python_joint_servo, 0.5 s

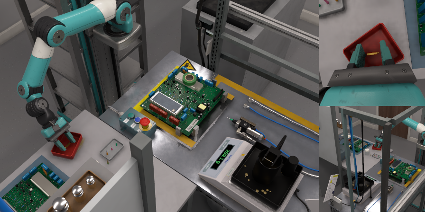R joints 90 68 79 -47 23 115, 410 -629 7, 68 -2 -73, -3 -100 0, 39. Torso joints 744. Camera 1180 -978 1210, -39 48 -79, 79 62 -2
arm.servo_j([1.578, 1.178, 1.384, -0.827, 0.396, 2.000])
arm.gripper.move(0.039)
torso.move(0.744)

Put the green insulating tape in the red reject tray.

arm.servo_j([1.572, 1.086, 1.466, -0.824, 0.392, 2.020])
arm.gripper.move(0.043)
